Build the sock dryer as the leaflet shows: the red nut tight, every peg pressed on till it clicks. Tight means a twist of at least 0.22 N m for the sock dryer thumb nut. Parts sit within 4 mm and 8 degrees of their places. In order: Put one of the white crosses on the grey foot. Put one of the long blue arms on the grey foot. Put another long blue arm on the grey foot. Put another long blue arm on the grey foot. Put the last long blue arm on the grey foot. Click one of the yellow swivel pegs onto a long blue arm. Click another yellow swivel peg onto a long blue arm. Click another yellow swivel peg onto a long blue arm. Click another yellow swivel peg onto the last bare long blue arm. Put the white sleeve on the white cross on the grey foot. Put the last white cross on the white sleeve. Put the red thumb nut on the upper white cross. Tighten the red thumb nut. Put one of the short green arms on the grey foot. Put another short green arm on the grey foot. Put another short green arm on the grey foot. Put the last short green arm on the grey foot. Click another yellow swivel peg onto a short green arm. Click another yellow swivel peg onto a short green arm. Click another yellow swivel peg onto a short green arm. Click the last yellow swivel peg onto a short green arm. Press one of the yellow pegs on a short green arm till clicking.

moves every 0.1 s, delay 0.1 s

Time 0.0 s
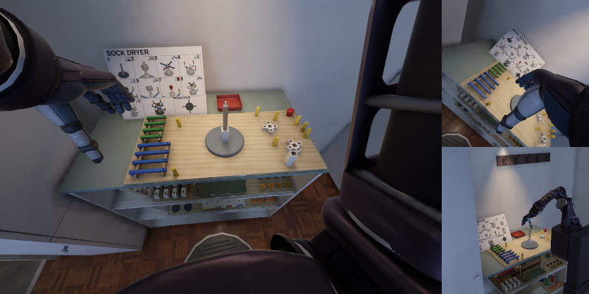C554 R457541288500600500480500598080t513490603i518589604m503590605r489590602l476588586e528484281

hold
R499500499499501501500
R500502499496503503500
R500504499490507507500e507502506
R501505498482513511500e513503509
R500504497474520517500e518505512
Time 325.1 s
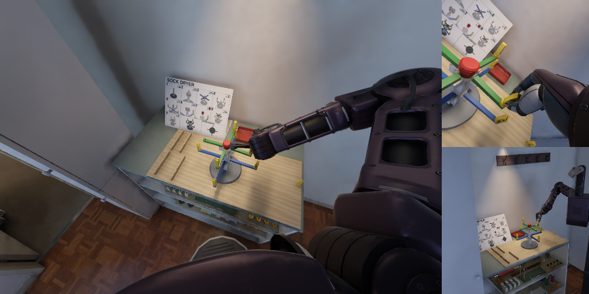C554 R532617334500600507528493596001t512528604i515547606m506537553r492536547l482535543e584541306

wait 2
Rt502512497
hold
R500501498
R499500499
R499499499
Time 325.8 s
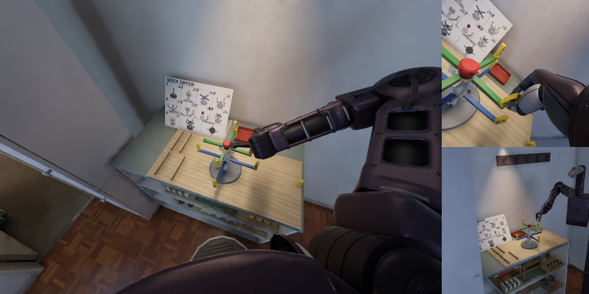C554 R531616334500600507528493596002t512527605i515546606m506537553r492536547l482535543e584541306

Rt503513496i501487495
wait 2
Rt502508498i500492497
Rt500501500i500498500
R499499499t500498500i500502500
Rt500496500i500503500
Rt500492500i500510499m500500501r500499501l500500501
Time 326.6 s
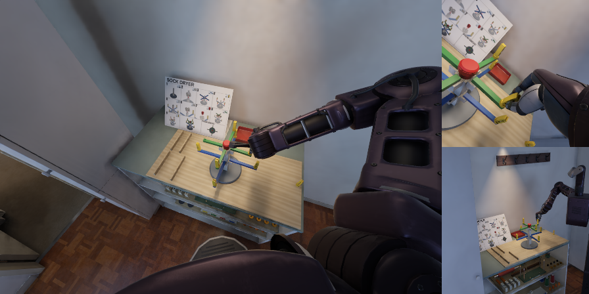C554 R531616334500600507527493596005t513525605i515549606m506537553r492536547l482535543e584540306

Ri498510499m500499505r500500503l501498502
Rt500498500i498507499m500499506r500498505l500498504
Ri498502500m500499506r500499503l500499503
Rt500502500m499500504r500498503
Rm499500503r500499503l501500501
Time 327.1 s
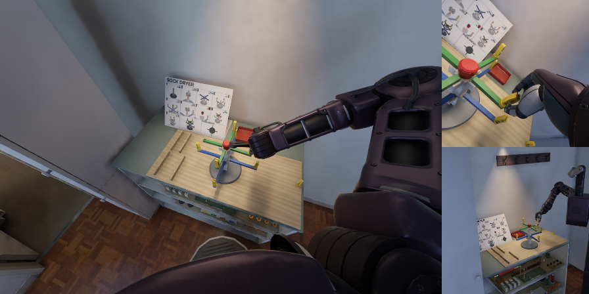C554 R531616334500600507528493596014t513520605i513558606m506536560r492535551l482533546e584541306

R500498499m500500502l500500501
R501495499l500500501
R504492498500502500500r500500502l500500501e506494495
R510492497500504500500l501500503e509493492
R517495495499505500500e513494488
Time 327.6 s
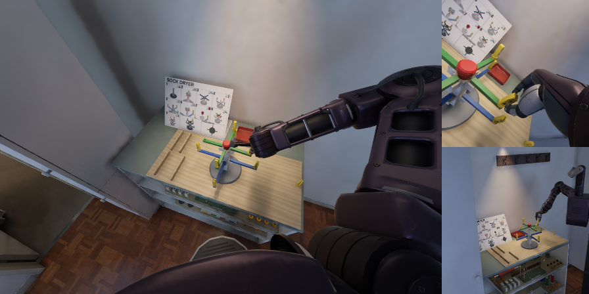C554 R534614333500600507530494595013t513521605i513558606m506536562r492533555l482533549e586539305

R526500494499507500500e520498483
R534508492499510500500e524505480
R541519491499512500500e527514477
R545528490499513500500e529524473
R547534489499513500500e530532468
